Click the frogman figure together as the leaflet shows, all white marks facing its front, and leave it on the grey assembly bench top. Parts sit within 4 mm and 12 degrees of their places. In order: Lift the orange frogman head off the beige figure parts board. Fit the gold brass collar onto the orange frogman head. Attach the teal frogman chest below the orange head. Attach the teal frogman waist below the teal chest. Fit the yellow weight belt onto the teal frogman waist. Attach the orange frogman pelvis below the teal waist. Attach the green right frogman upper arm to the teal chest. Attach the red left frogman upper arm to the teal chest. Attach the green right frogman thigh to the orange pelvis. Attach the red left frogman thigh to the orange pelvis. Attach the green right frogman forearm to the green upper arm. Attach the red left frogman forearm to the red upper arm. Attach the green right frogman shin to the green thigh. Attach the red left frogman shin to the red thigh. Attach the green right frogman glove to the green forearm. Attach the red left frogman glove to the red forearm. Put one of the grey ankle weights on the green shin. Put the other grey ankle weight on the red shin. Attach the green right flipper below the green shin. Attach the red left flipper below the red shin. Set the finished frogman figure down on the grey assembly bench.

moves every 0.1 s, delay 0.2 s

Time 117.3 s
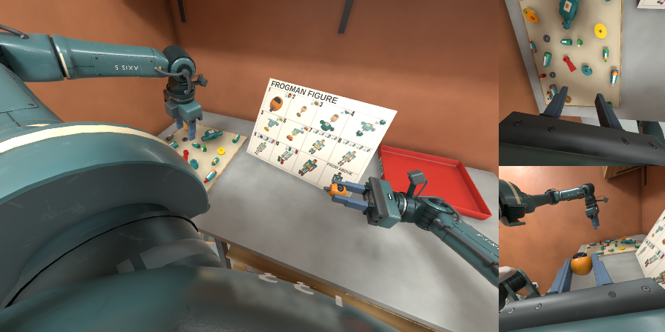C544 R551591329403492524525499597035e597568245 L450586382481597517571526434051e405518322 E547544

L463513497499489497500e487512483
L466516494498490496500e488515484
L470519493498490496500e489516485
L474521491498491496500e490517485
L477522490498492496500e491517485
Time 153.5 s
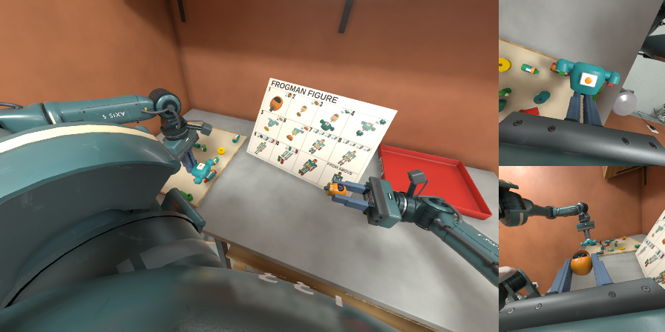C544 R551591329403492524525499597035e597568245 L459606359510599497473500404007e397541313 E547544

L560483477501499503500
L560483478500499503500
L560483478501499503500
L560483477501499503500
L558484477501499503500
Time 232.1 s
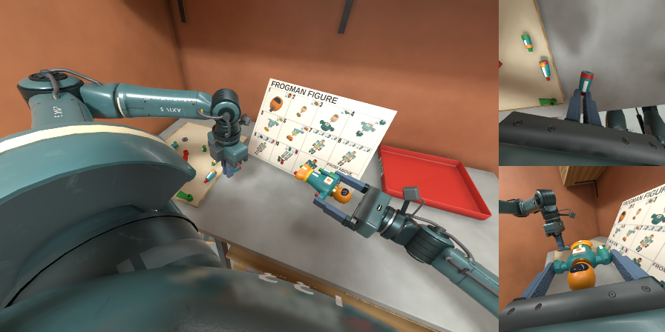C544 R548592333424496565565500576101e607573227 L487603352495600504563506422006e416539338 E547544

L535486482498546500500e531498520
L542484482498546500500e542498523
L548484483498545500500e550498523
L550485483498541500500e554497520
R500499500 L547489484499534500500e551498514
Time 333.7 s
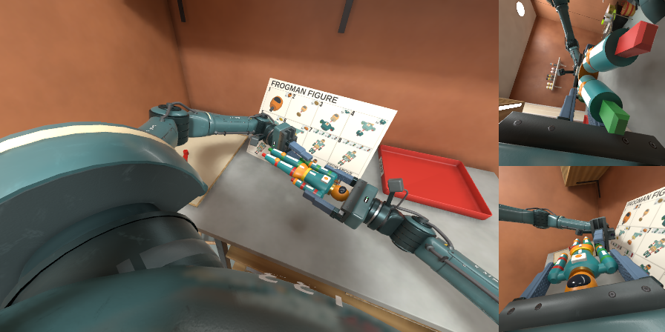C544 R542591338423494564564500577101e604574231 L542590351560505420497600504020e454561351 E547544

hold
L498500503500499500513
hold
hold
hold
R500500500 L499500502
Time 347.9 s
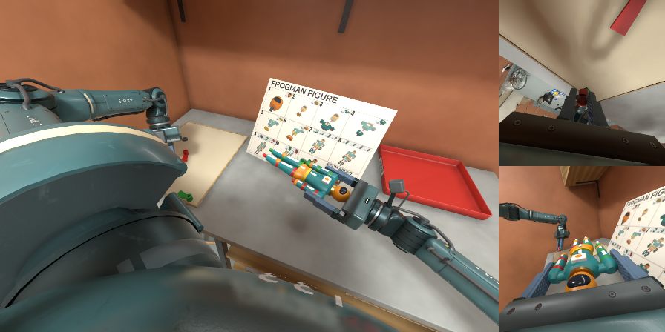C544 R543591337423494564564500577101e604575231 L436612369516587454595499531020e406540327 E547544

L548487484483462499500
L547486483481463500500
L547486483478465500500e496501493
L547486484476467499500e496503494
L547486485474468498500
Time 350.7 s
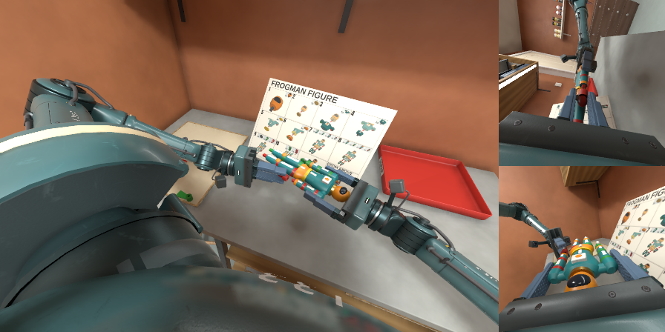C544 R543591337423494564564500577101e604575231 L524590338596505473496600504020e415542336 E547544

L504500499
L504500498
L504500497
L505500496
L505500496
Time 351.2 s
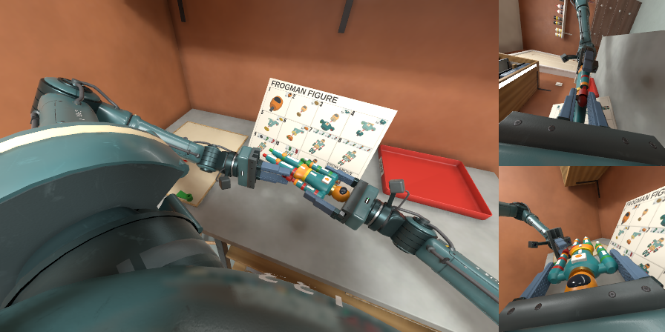C544 R543591337423494564564500577101e604575231 L527590338596504474497600504020e416542337 E547544

hold
hold
hold
R498499502500502501500 L504500497
R495499505500503501500 L507501494
R492498507501503501500 L510500491500502499500
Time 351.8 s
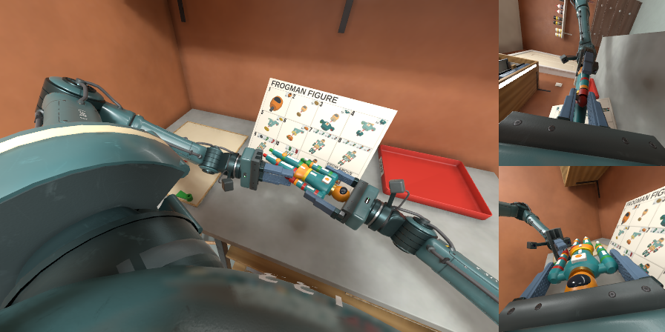C544 R543591337423494564564500577101e604575231 L529590337596504474497600503020e418542338 E547544

R488497510501504501500 L512499489
R486496511501505501500 L512498488
R484495511 L512498486
R484495510501505501500 L512497485
L511497486
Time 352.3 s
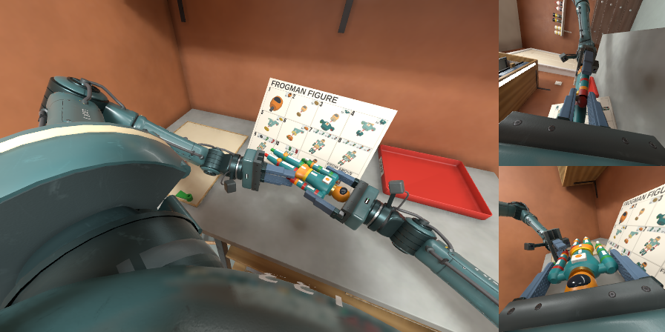C544 R543592338425494566566500575101e603575231 L530591337597504476497600504021e419542339 E547544

R488495507501503501500e495501505 L508497489
R492495503501501501500e498499504 L504496491
R495497501501499501500 L501497494499503499500
R498498499501498501500 L498498498
R500498499 L496498500500501499500
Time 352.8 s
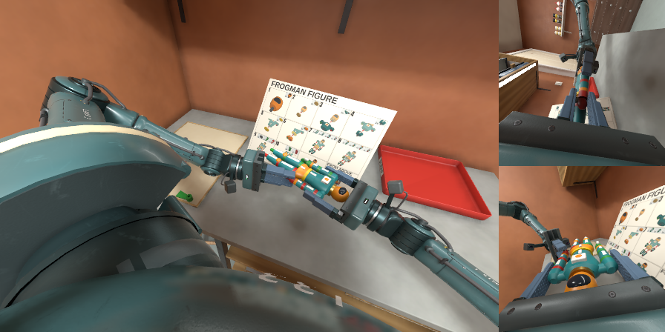C544 R543591338425494566566500575101e604575231 L530591336597504475497600504020e419542339 E547544

R501499499 L496499502
hold
hold
L498500502
hold
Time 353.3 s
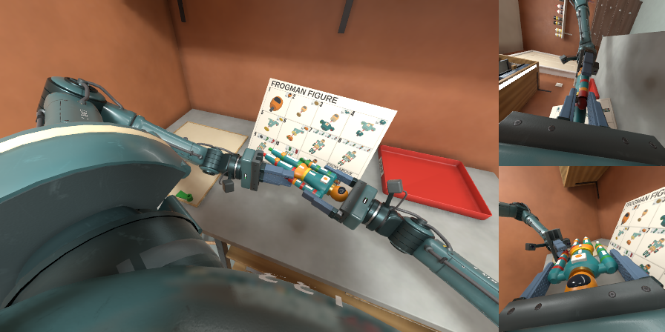C544 R542591338424494565565500576101e604575231 L529590336596504474497600504020e418542339 E547544

L498500502500500500522
hold
hold
hold
hold
hold
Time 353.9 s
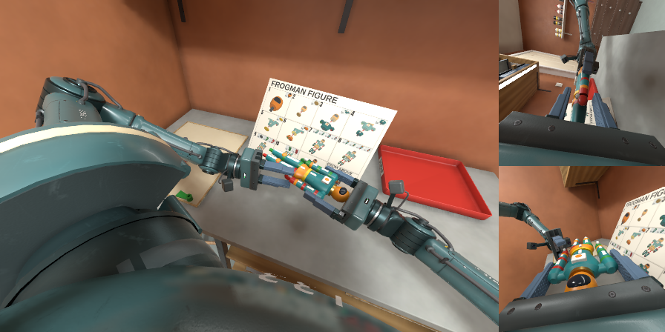C544 R543591337424494564565500576101e604574231 L528590337596504474497600504042e418542338 E547544

L499500500
L496499501
L492499502
L484499504
L477500508502500501500
L471502516510499503500
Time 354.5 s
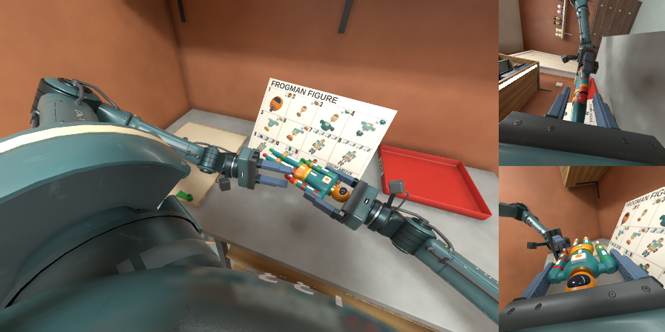C544 R543591337424494564565500576101e604574231 L526590337596504474497600504042e416542337 E547544

L467505524519499505500
L465509531529500508500
L465510536536502511500
L464511540539504512500
L463512541538506513500
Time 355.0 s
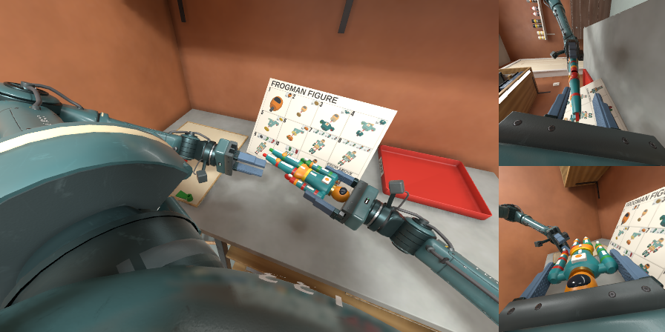C544 R543591337424494564565500576101e604574231 L509593349595521479488592537042e406540327 E547544

L462512541538508515500
L462511540537511516500
L461511541536513517500
L462511541534515517500
L461511541532518519500
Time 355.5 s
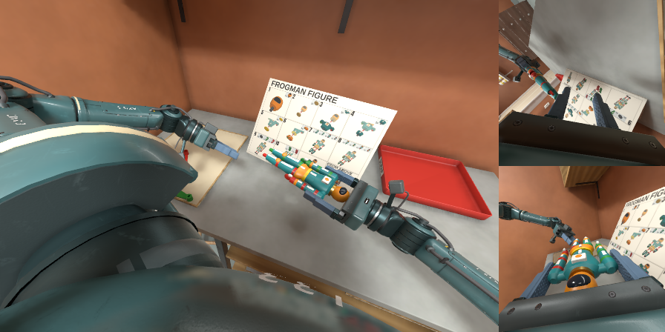C544 R543591337424494564565500576101e604574231 L491598369584553491479548585042e402536321 E547544

L461510541531520520500e505502508
L460510541529521521500e506505509
L460509541527522522500
L460509541524524523500
L459509541522525525500
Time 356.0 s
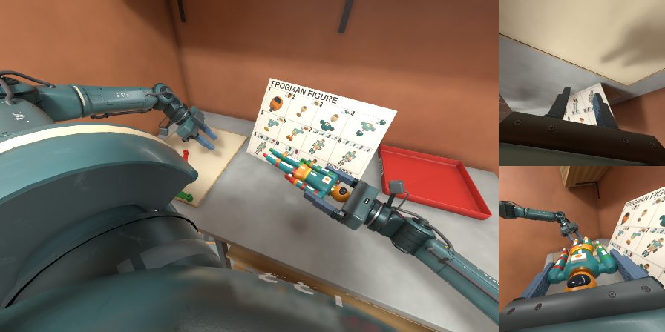C544 R543591337424494564565500576101e604574231 L467604393557582508510484598042e404536324 E547544

L459509541520527526500
L460508540517527526500
L460507541515528527500
L459507541512528528500
L462508538509526527500
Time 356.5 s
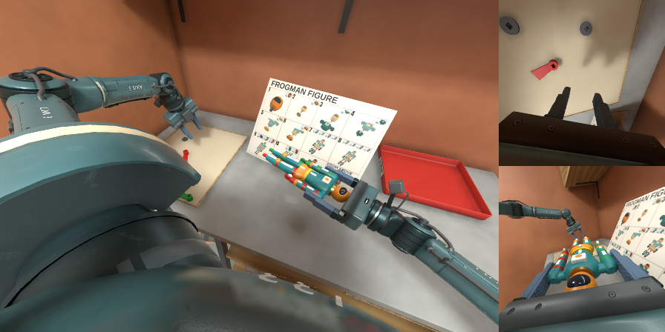C544 R543591337424494564565500576101e604574231 L445608415522595521565470570042e411538332 E547544

L465510534507524526500
L475515524504518519500
L485519515502511511500
L494517507502504505500
L499512502
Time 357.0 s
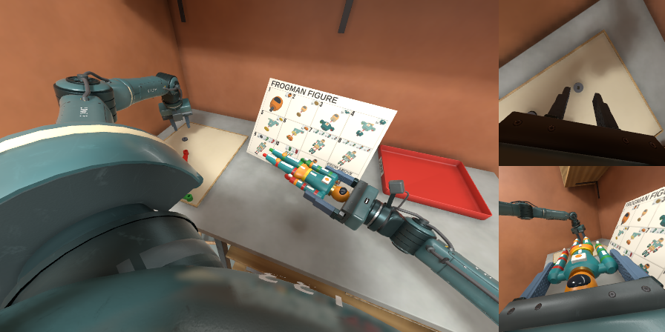C544 R543591337424494564565500576101e604574231 L428614431492595530594498533042e422543342 E547544

hold
hold
hold
L500500500
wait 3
L500503500
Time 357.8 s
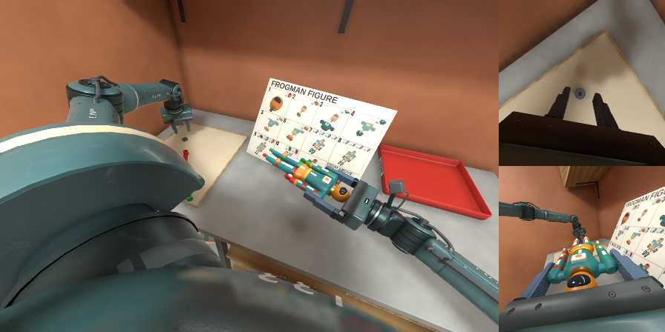C544 R543591337424494564565500576101e604574231 L427618432489594531595500532042e425545344 E547544

L500507500500499500500
L500512500499498500500
L500515500499498500500
L500516500500498500500
L500516500
L500512500
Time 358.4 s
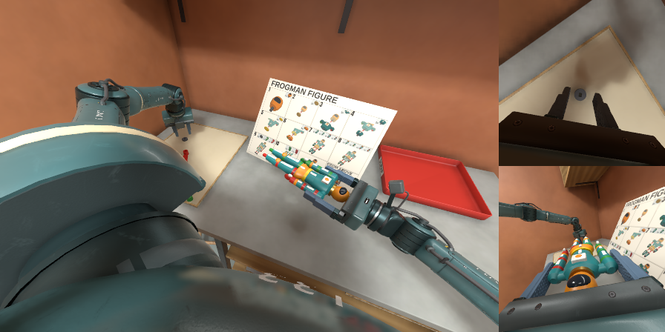C544 R543591337424494564565500576101e604574231 L427623432489595530594500534042e427547345 E547544

L499507500
L500503500
hold
hold
L500500500500500500460
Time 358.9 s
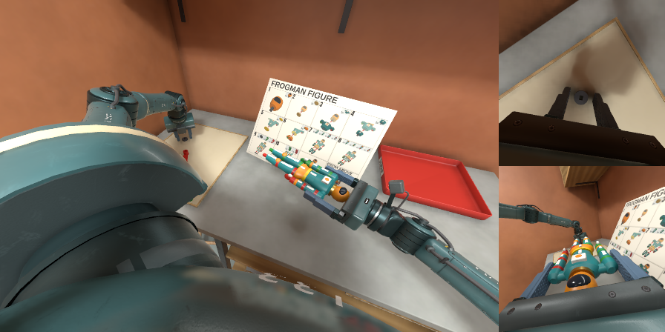C544 R543591337424494564565500576101e604574231 L427628432489595530594500535042e430549346 E547544

L500500500500500500460
L500500500500500500460
hold
hold
hold
hold
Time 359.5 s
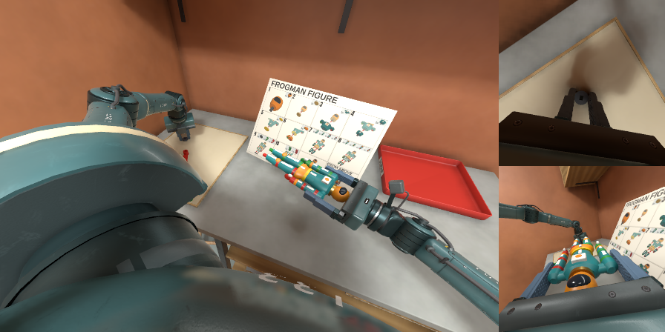C544 R543591337424494564565500576101e604574231 L427628432489595530594500535024e430549346 E547544

hold
L499495500
L500489499
L504478497499502498500
L512470493498504494500
L526470482495508487500
L541476471492512480500
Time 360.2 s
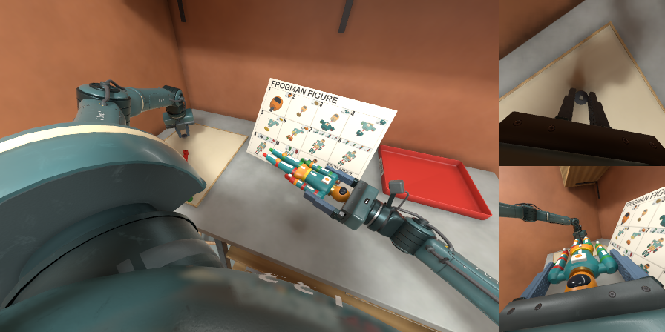C544 R543591337424494564565500576101e604574231 L428623432490595530594499534024e427547345 E547544

L552480465490515475500
L558481461489517471500
L560481459490518469500
L559480459491517469500
L559478458492517468500
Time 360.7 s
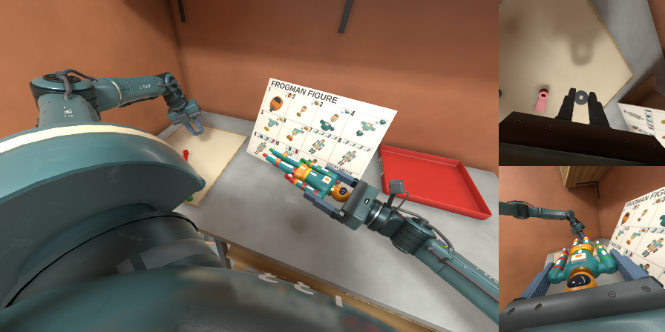C544 R543591337424494564565500576101e604574231 L452609415535593513592463512024e417540338 E547544

L558477459493516468500
L557477459494515468500
L557477459494515467500
L555476459495514466500
L553476460496512466500
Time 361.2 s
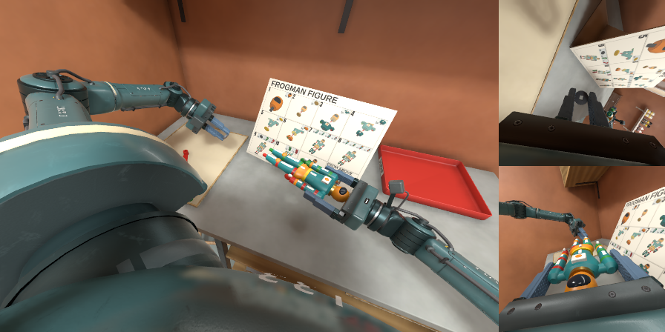C544 R543591337424494564565500576101e604574231 L483598394580559485559419496024e414539336 E547544

L548478463496510469500
L543484466497508474500e514509511
L532494471498505483500e511505509
L523502477499502491500
L513506486
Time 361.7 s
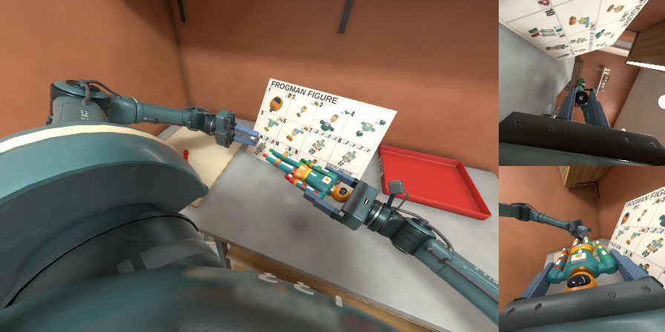C544 R543591337424494564565500576101e604575231 L509588374594509466507400495024e420544340 E547544

L506505492
L502502497500500500500
hold
L500500500
hold
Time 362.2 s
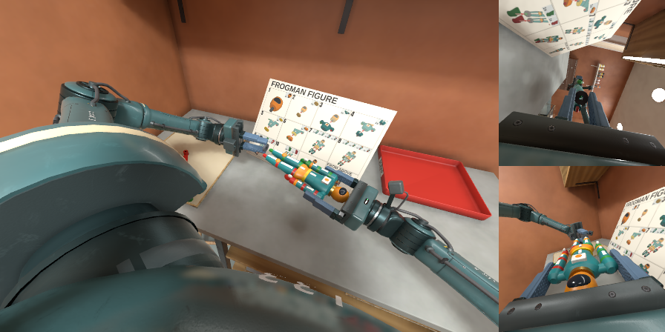C544 R543591337424494564565500576101e604575231 L514589369594504465502400496024e422545341 E547544

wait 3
L502500499501501501500
L504500497501502501500
L505500497
L504501497500501500500
L504500497
L504500496
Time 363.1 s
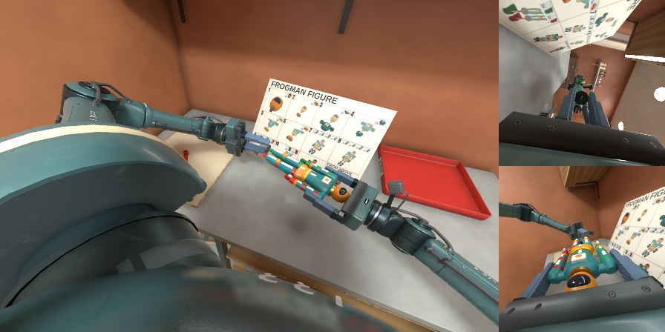C544 R543591337424494564565500576101e604575231 L515590368593505463503400495024e422545342 E547544

L504500496
L505501496
L505501495
L505500495
hold
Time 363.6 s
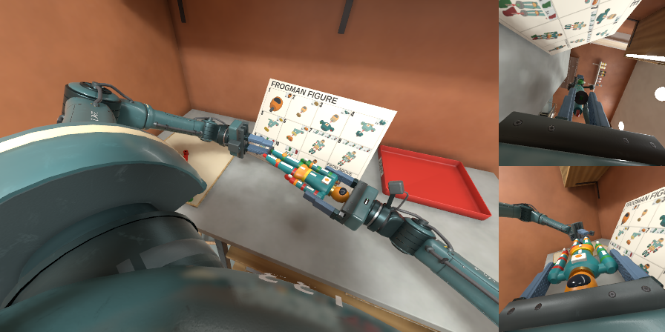C544 R543591337424494564565500576101e604575231 L518590366593505463503400495024e423546342 E547544

L501500499
hold
hold
L500500500500500500519
hold
hold
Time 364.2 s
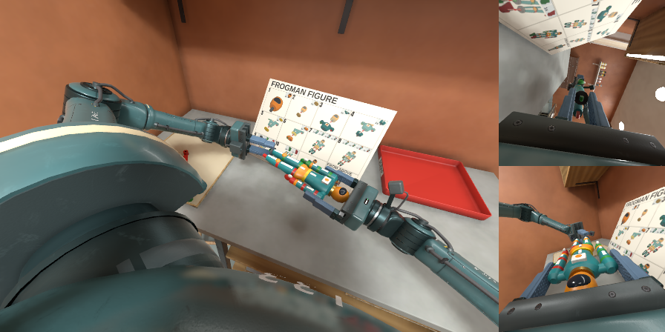C544 R543591337424494564565500576101e604575231 L519590365593505463503400495024e423546342 E547544

hold
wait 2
L499499501
L496499503
L489500508501500501500
L480501513503500502500
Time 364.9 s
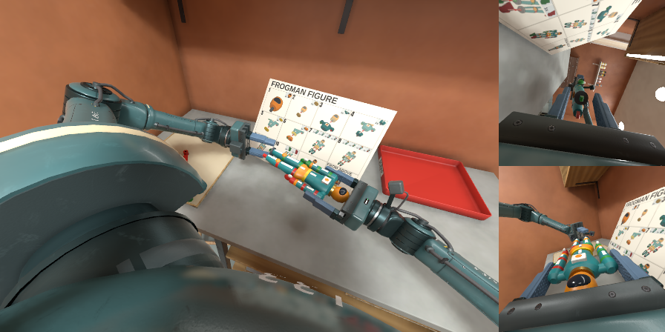C544 R543591337424494564565500576101e604575231 L519590365593505463503400495043e423546342 E547544

L469503517508501505500
L456508519516502510500
L447513519524504514500
L439516519528506517500
L437517519529509518500
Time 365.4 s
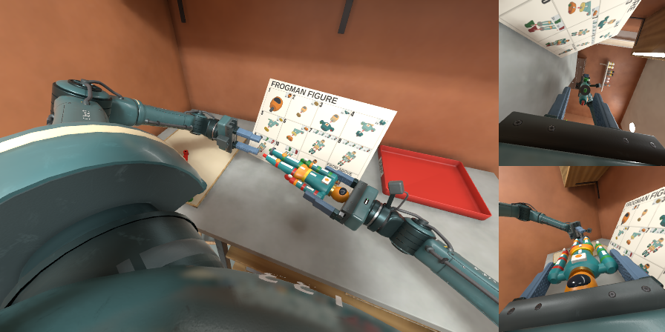C544 R543591337424494564565500576101e604575231 L508591371592513463509401486043e419543340 E547544

L436517520529511519500
L435517521528513520500e488495489
L433516521527514521500e488496489
L433516520525516521500e491498492
L433515520523518522500
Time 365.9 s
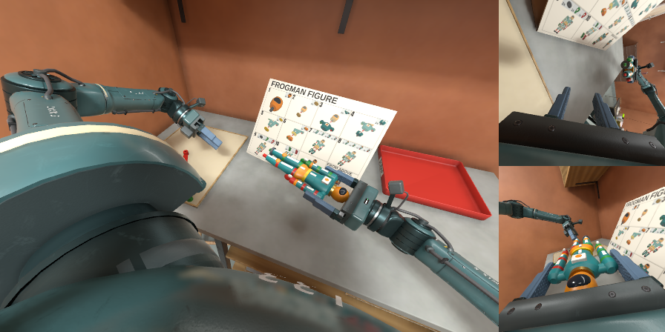C544 R543591337424494564565500576101e604575231 L475599381575559469531428438043e411537332 E547544

L432516521521519523500
L433515521519520523500
L434514521517521524500
L438514520515520523500
L449517516512517519500
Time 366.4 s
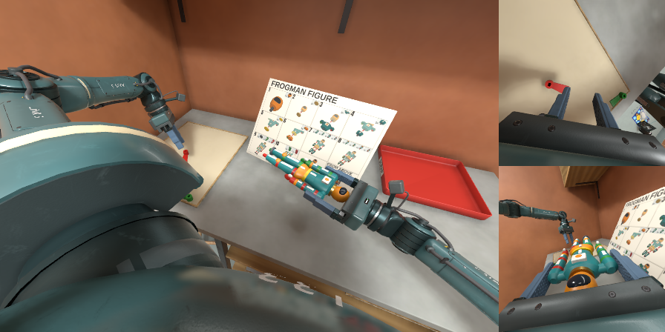C544 R543591337424494564565500576101e604574231 L436608393531594487523479405043e408536329 E547544

L466522510507511513500
L482521506504506508500
L494516503
L499509501
L501504499500500500500
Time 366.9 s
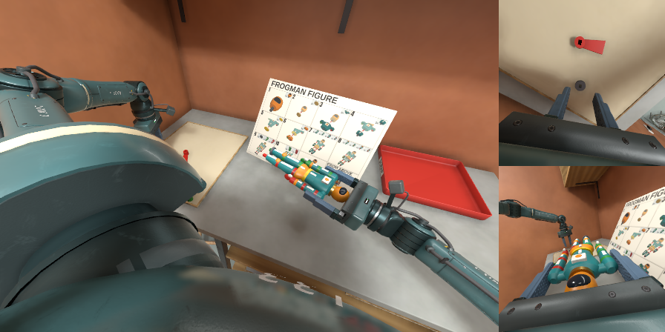C544 R543591337424494564565500576101e604574231 L413616400502600499502499400043e409536330 E547544

hold
hold
hold
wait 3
L499503500500498500500
L499506501500496500500
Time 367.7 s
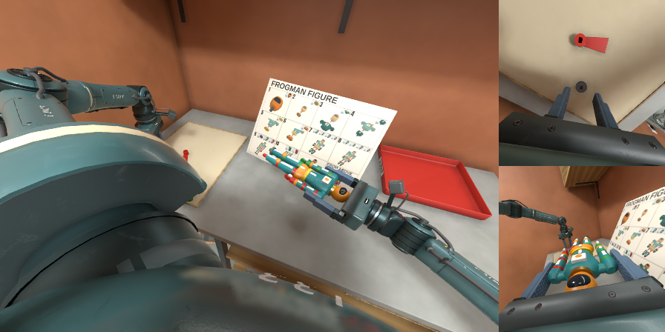C544 R543591337424494564565500576101e604574231 L413619400500600500500500400043e409536331 E547544

L499511501500494500500
L500515501500493500500
L500516500
L500515500500498500500
L499512500
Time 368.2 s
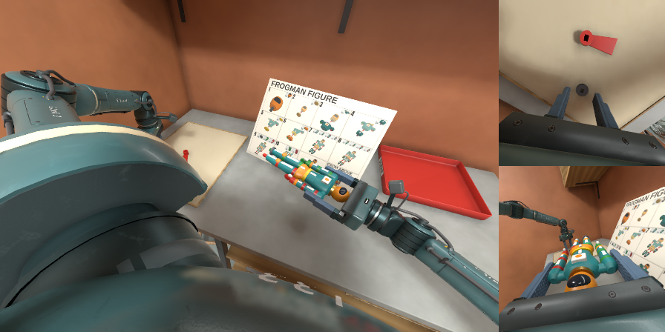C544 R543591337424494564565500576101e604574231 L412624401500600500509500400043e411537332 E547544

L499507500
L500503500
hold
hold
hold
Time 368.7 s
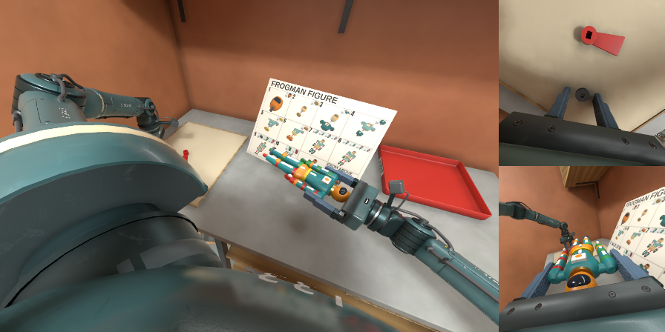C544 R543591337424494564565500576101e604574231 L412629401500600500510500401043e413539334 E547544

L500500499500500500460
L500500499500500500460
L500500500500500500462
hold
hold
hold
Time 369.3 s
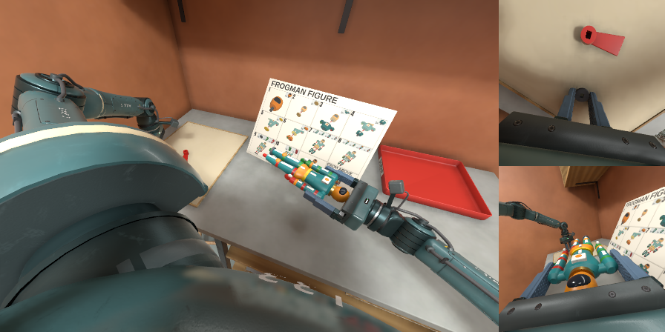C544 R543591337424494564565500576101e604574231 L412629401500600500510500401024e413539334 E547544

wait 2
L500495500
L501488499
L504478498499499499500
L511470495496498496500
L528470488491494490500
L544474481485490486500
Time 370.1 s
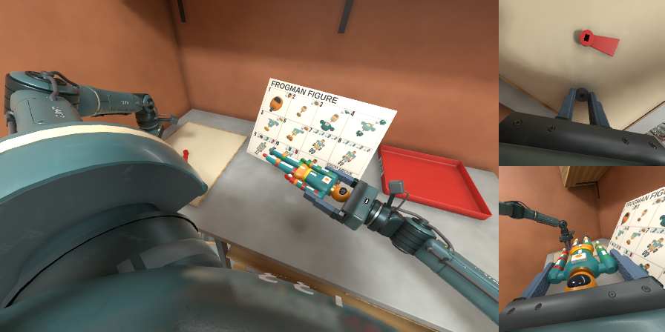C544 R543591337424494564565500576101e604574231 L413624400500600500510500401024e411537332 E547544

L556478477481487483500
L562480475478486481500
L563480473476487481500
L563479473475488482500
L563478474473488483500
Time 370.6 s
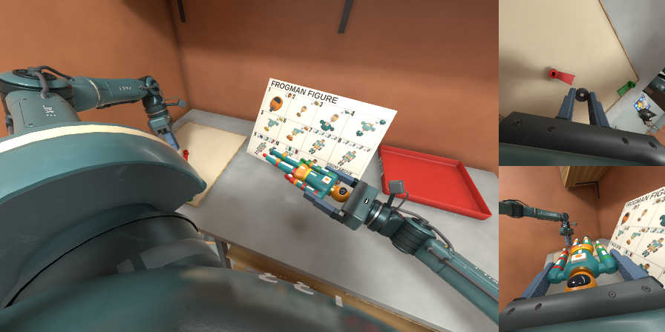C544 R543591337424494564565500576101e604574231 L436610391528593476525469408024e411537333 E547544

L563478474472489483500
L562477475472490484500
L561477475472491485500
L561476476471492486500
L560476476470494487500
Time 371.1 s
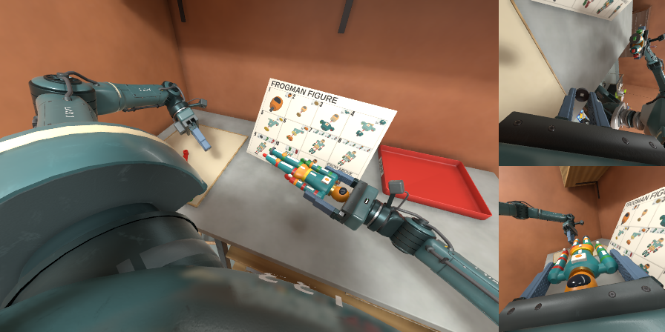C544 R543591337424494564565500576101e604574231 L470599377561559447524423441024e417541338 E547544

L556479478472496488500e517509512
L550485481477497490500
L539494485486498493500
L527503487493499497500
L517505492497499499500
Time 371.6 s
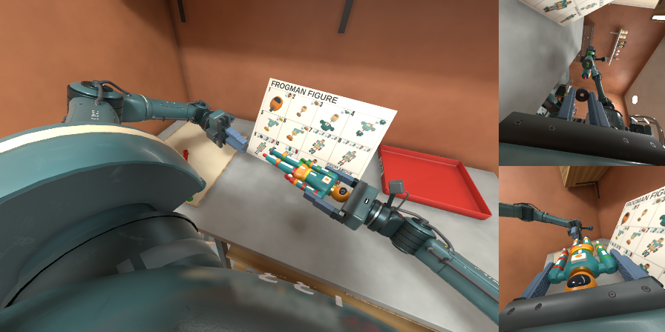C544 R543591337424494564565500576101e604574231 L501588365575513435507401488024e425546343 E547544

L509505495
L503503498
hold
hold
hold
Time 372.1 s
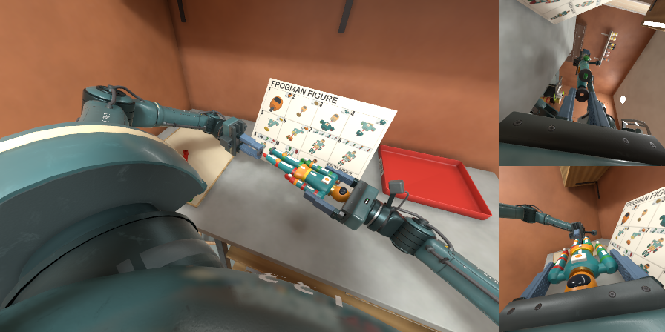C544 R543591337424494564565500576101e604574231 L509589361576506435504400495024e428548345 E547544

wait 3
L501499498
L502499497499500499500
L503500497
L503501497499500500500
L503500497
L503500497
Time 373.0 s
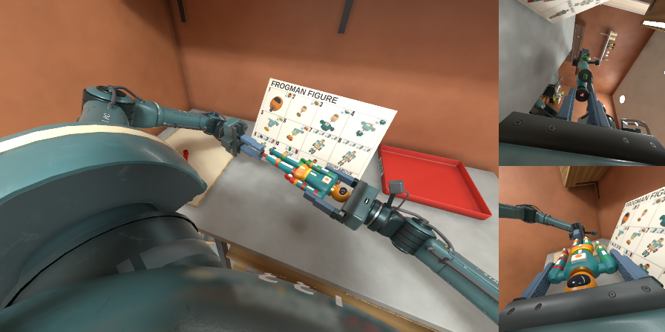C544 R543591337424494564565500576101e604574231 L510589360576505435503400496024e428548345 E547544

L504500496
L505500495
L506500495
L505501496
L503501497
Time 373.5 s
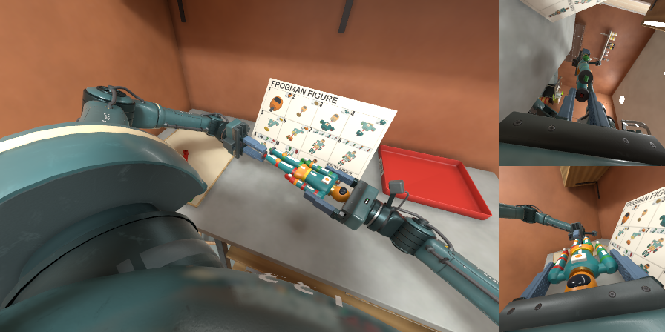C544 R543591337424494564565500576101e604574231 L512589358576505435503400496024e428548345 E547544

L501500499
hold
hold
L500500500500500500514
hold
hold
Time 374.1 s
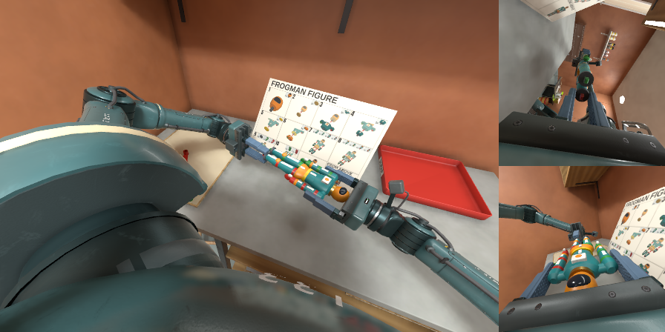C544 R543591337424494564565500576101e604574231 L514590357576505435503400496024e428549345 E547544

hold
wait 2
L499500501
L496499503
L490499506501500500500
L482500510504500499500
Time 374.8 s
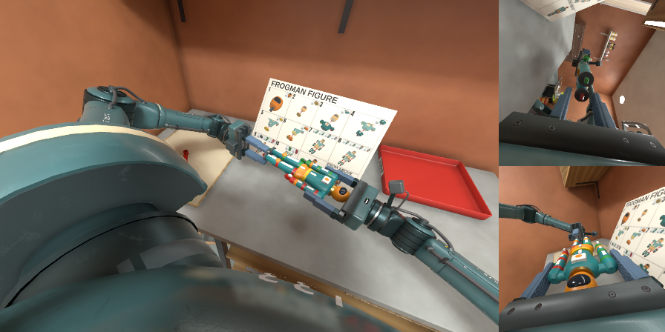C544 R543591337424494564565500576101e604574231 L513590357576505435503400496038e428549345 E547544

L471504509511500496500
L461510503521499493500
L453514496531500490500
L448517491537501489500
L445519488541504489500
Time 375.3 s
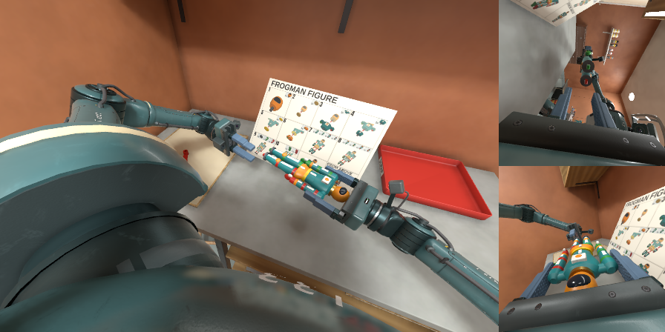C544 R543591337424494564565500576101e604574231 L504591361577510436500401485038e423546342 E547544

L444520488542506490500
L444520488542509490500e473479470
L444520488542511492500
L447519489540512493500
L449520490537513495500
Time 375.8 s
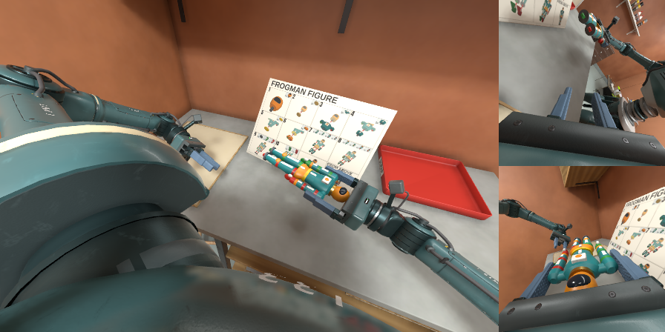C544 R543591337424494564565500576101e604574231 L476600356577537449481436425038e407534328 E547544

L458522492530512497500
L473524495519508498500
L487522498510505499500
L496515500504502500500
L499508500
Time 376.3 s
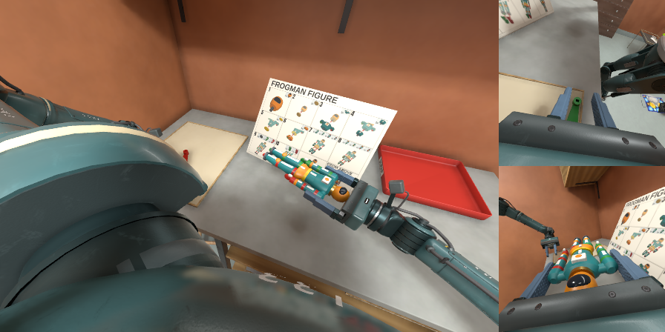C544 R543591337424494564565500576101e604574231 L450611350573559464459495409038e400528316 E547544

L500503500
hold
hold
hold
hold
hold
